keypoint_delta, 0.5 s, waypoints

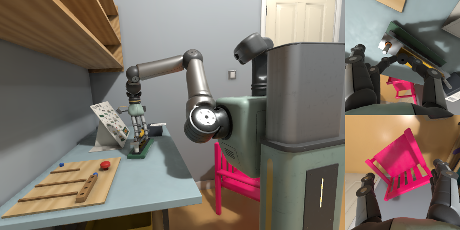R 627 204 1188, 0 100 0, -96 0 -27, 126, tips 0 -75 145, 23 74 147, 0 74 147, -23 74 147. L -197 215 887, 0 100 0, -43 0 90, 22, tips 0 21 145, 23 -85 142, 0 -19 146, -23 -84 142. Base. Camera 338, -1 15 99, 100 6 0

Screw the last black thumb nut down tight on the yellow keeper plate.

R500500500500500500500500500 L501500500477500484523501516t500502500i500502500m500498500r500503501
